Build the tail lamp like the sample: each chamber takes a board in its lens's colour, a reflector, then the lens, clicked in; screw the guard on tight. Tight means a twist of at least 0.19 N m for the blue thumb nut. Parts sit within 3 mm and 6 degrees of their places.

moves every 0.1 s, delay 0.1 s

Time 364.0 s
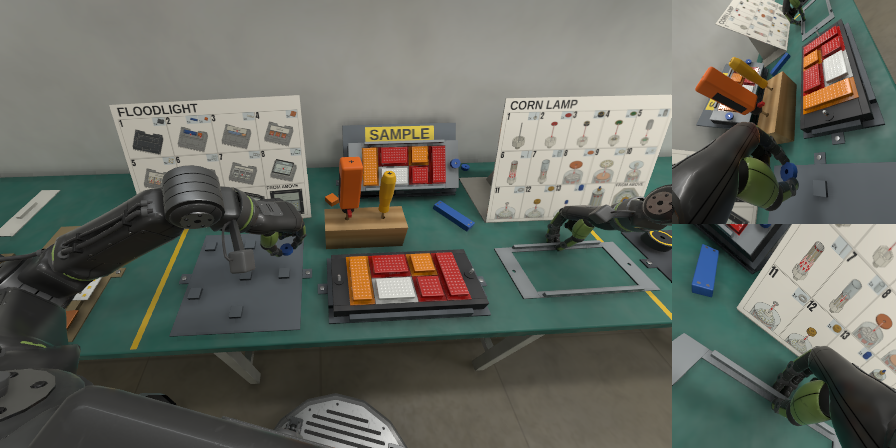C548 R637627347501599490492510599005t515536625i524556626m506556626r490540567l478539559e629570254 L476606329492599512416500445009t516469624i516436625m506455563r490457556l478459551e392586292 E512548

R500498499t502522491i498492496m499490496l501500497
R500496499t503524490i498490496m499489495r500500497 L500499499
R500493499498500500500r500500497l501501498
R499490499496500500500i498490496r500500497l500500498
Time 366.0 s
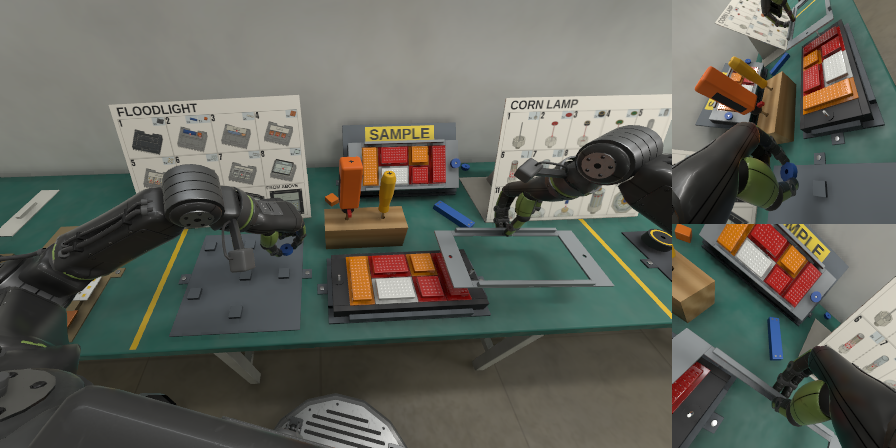C548 R590606340502597477493523597002t515538625i523555625m507555625r490543556l478542551e627563261 L476606329492599511416500445009t516469624i516436625m506455563r490457556l478459551e392586292 E512548

R446499495
R445498495e482500526
R446498495e479497528
R446499495499501500500
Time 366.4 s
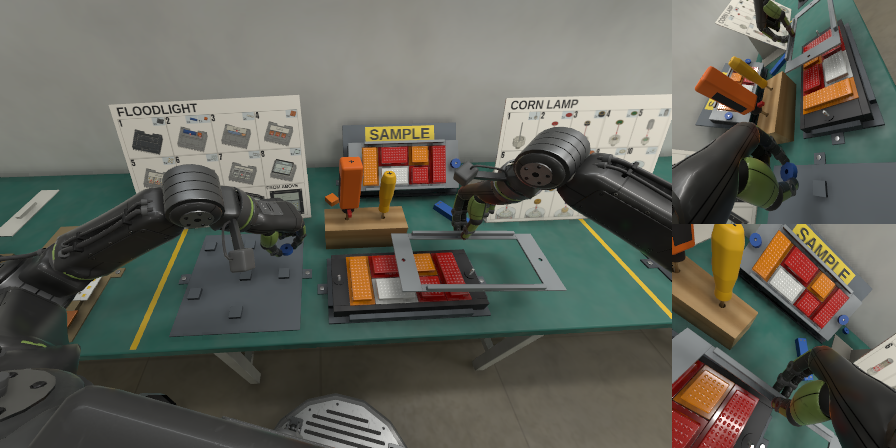C548 R567607338501597476494524597002t515538625i523555625m507555625r490543556l478542551e620564271 L477606329492599511416500445009t516469624i516436625m506455563r490457556l478459551e392586291 E512548

R448500494
R451499495
R462501496
R474502497
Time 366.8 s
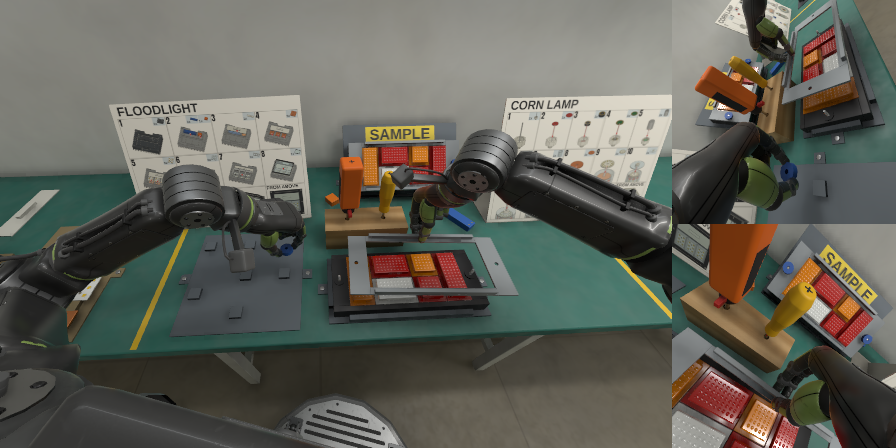C548 R544607336501597476494524597002t515538625i523555625m507555625r490543556l478542551e609564283 L477606329492599511416500445009t516469624i516436625m506455563r490457556l478459551e392586291 E512548

R488502498500500500500
R497500498
hold
R501498499
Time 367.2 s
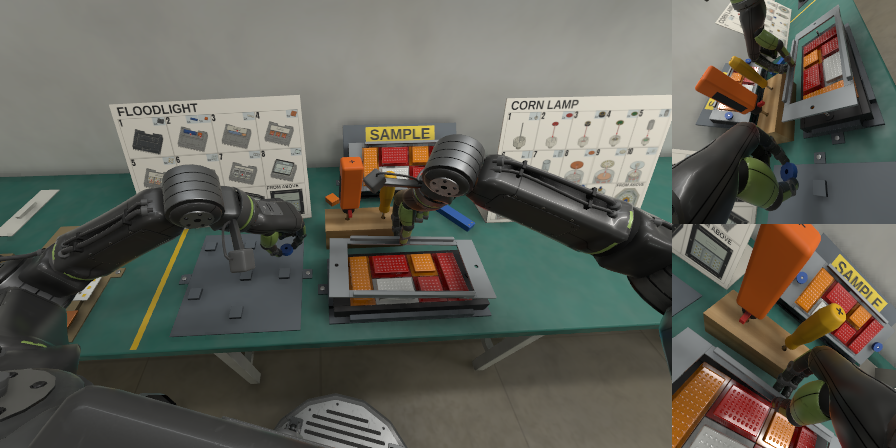C548 R537608336501597476495524597002t515538625i523555625m507555625r490543556l478542551e605565287 L477606329492599511416500445009t516469624i516436625m506455563r490457556l478459551e392586291 E512548

hold
hold
R501499499
R502499499 L501499499
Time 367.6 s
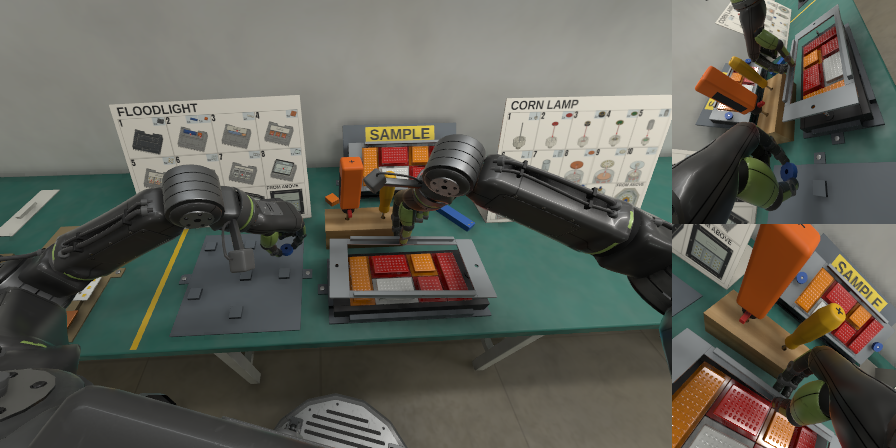C548 R537608336501597476495524597002t515538625i523555625m507555625r490543556l478542551e605565287 L477606329492599511416500445009t516469624i516436625m506455563r490457556l478459551e392586291 E512548

hold
hold
hold
R500500499
R501502499499499499500
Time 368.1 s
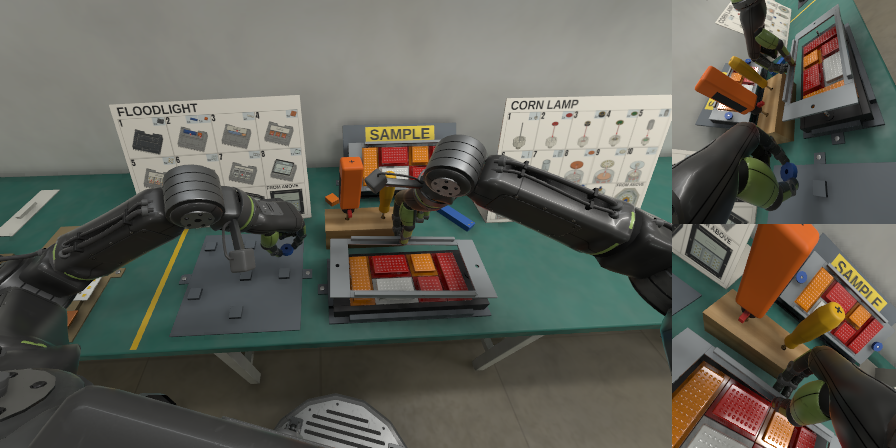C548 R537608336501597476494524597002t515538625i523555625m507555625r490543556l478542551e605565287 L477606329492599511416500445009t516469624i516436625m506455563r490457556l478459551e392586291 E512548

R501504499t501524490i499492497
R501504499499499499500
R501504499498498499500
R501504499
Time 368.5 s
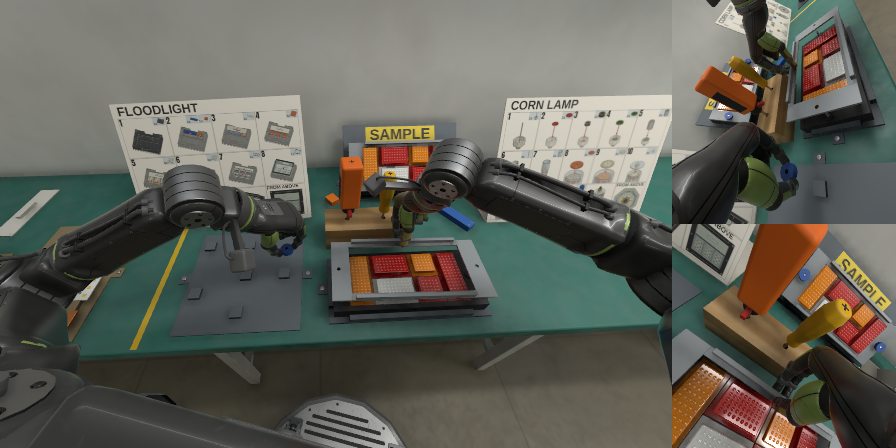C548 R537610336503597475494525597002t515538625i524555625m507555625r490543556l478542551e605566287 L477606329492599511416500445009t516469624i516436625m506455563r490457556l478459551e392586291 E512548

R501505499499499499500
R501505499
R501504499 Lt501479493
R501504499
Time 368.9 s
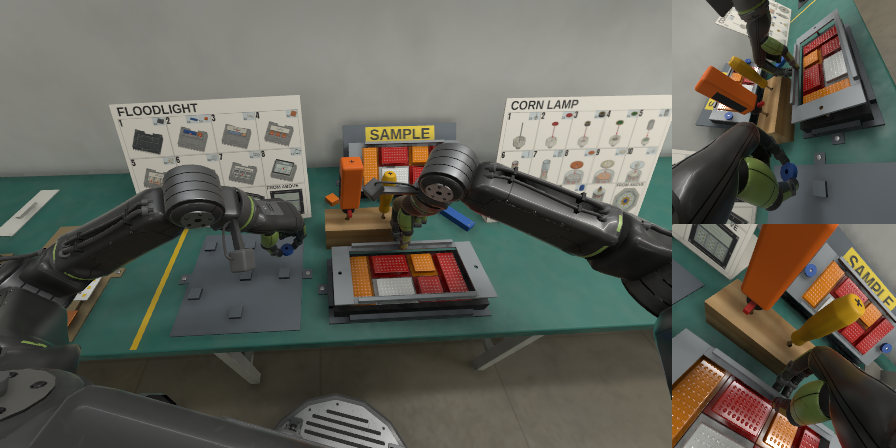C548 R538612336505596474492527596002t515538625i524555625m507555625r490543556l478542551e604567287 L477606329492599511416500445009t516469624i516436625m506455563r490457556l478459551e393586291 E512548

R501504499
R500504499
R500504499
R501505499
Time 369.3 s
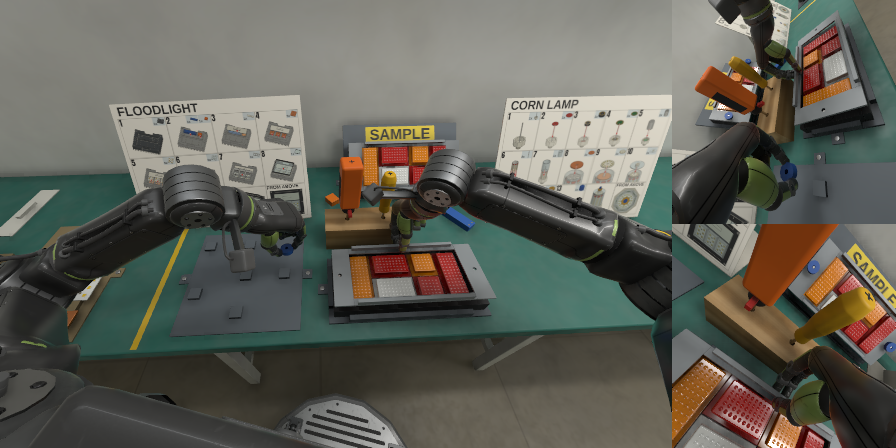C548 R538615336505596474492527596002t515538625i524555625m507555625r490543556l478542551e604568287 L477606329492599511416500445009t515469624i516436625m506455563r490457556l478459551e393586291 E512548

R501498499
hold
hold
hold
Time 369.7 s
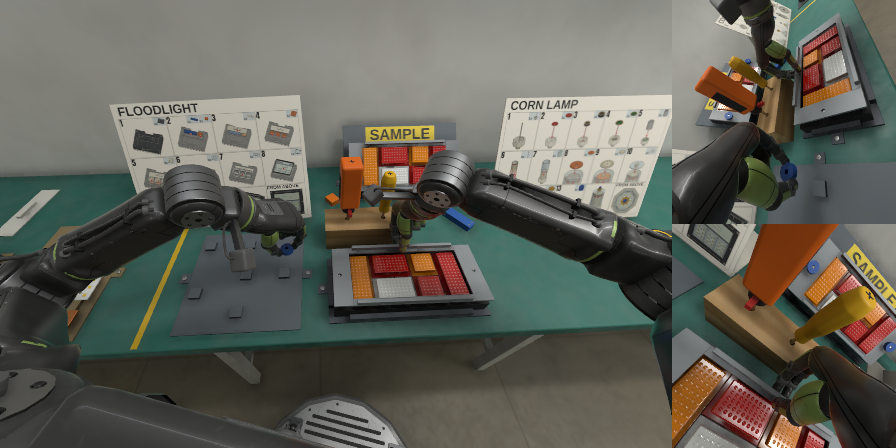C548 R538615336505596474492526596002t515538625i524555625m507555625r490543556l478542551e604569287 L477606329492599511416500445009t515469624i516436625m506455563r490457556l478459551e393586292 E512548

hold
hold
R500499499499499500500
R501500499498499501500
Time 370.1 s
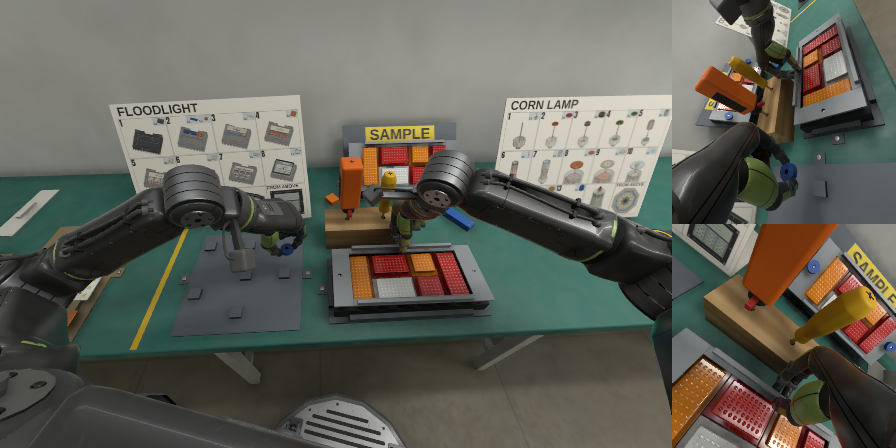C548 R538615336505596474492526596002t515538625i524555625m507555625r490543556l478542551e604569287 L477606329492599511416500445009t515469624i516436625m506455563r490457556l478459551e393586291 E512548

hold
R502500499
R502500500
hold
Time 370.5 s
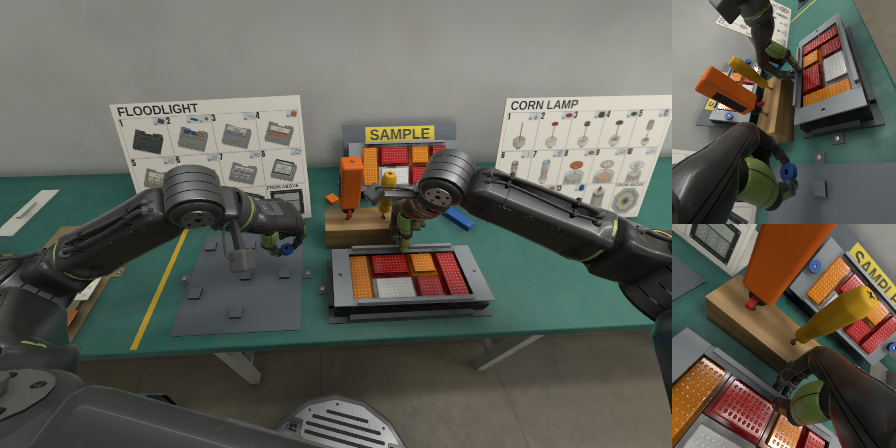C548 R538615336504596473491527596002t515538625i524555625m507555625r490543556l478542551e604569287 L477606329492599511416500445009t515469624i516436625m506455563r490457556l478459551e393586292 E512548

R500500501
hold
R499500500
R499500499
R499500498t502525489
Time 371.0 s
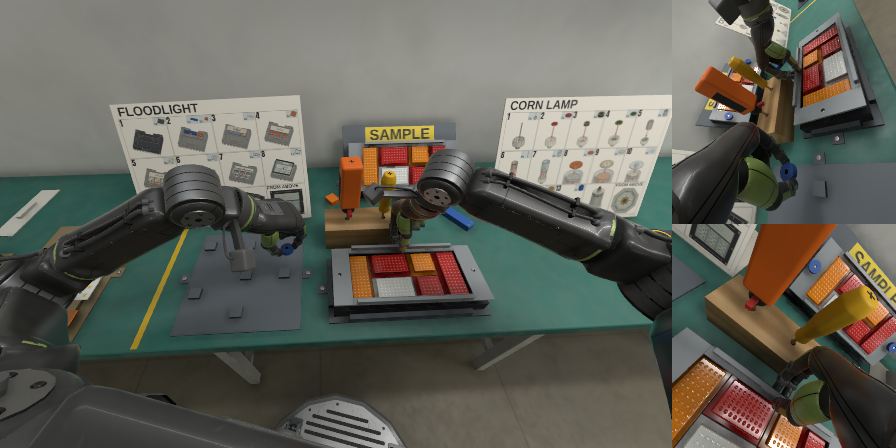C548 R538615336504596473491527596002t515538625i524555625m506554625r490543556l478542551e604569287 L477606329492599511416500445009t515469624i516436625m506455563r490457556l478459551e393586292 E512548

hold
R500499497
R501499497
R502500498
hold
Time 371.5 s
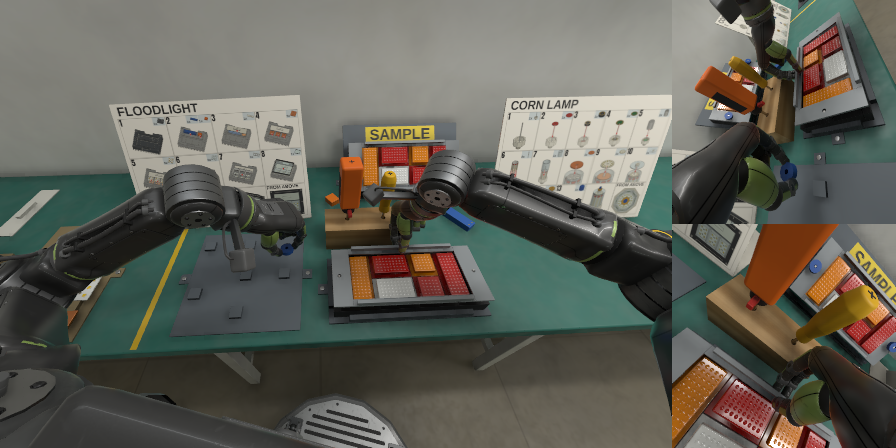C548 R538615335504596473491527596002t515538625i524555625m507555625r490543556l478542551e604569286 L477606329492599511416500445009t515469624i516436625m506455563r490457556l478459551e393586291 E512548

R502499499
R502499500
R502499501
R501499501
R501500501
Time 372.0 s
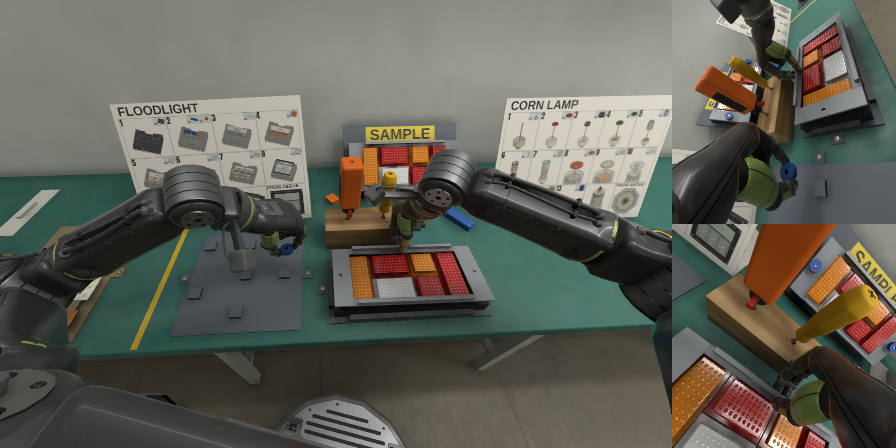C548 R538615336504596473491528596002t515538625i524555625m507555625r490543556l478542551e604569287 L477606329492599511416500445009t515469624i516436625m506455563r490457556l478459551e393586292 E512548

R500501500
hold
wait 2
R501503500 Lt503479493
R501506500
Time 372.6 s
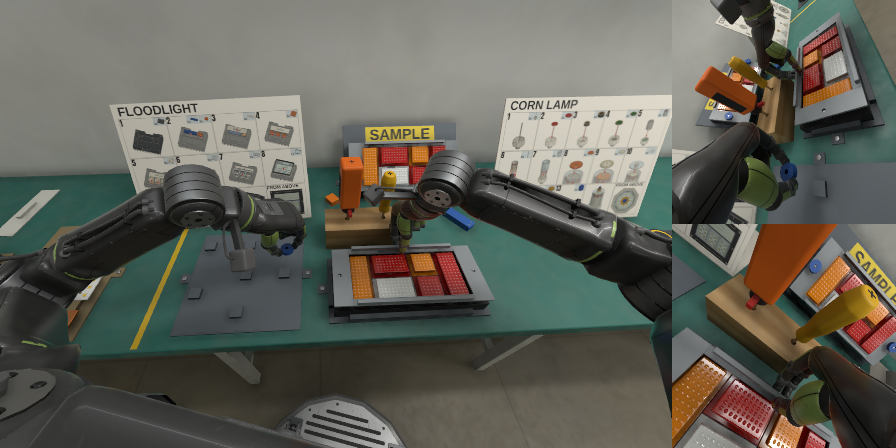C548 R538615336504596473491527596002t515538625i524555625m507555625r490543556l478542551e604569287 L477606329492599511416500445009t515469624i516436625m506455563r490457556l478459551e393586292 E512548

R500499499499500500500
hold
hold
hold
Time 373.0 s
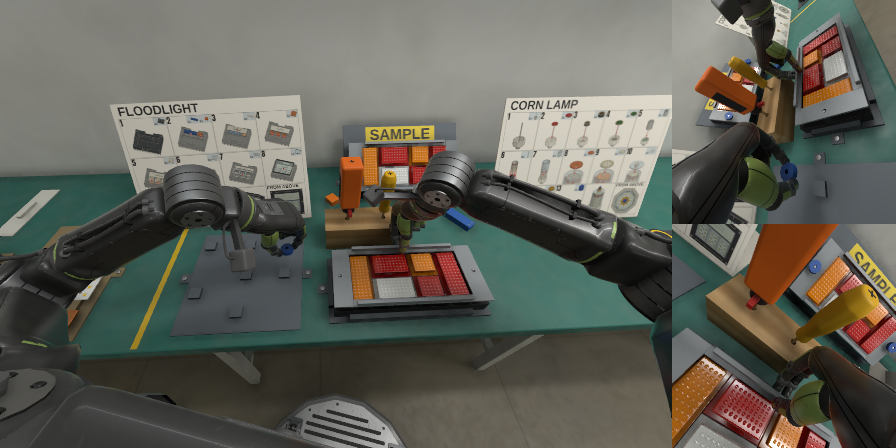C548 R538615336504596473491527596002t515538625i524555625m507554625r490543556l478542551e604569286 L477606329492599511416500445009t516469624i516436625m506455563r490457556l478459551e393586292 E512548

hold
hold
R501499500499500499500
hold
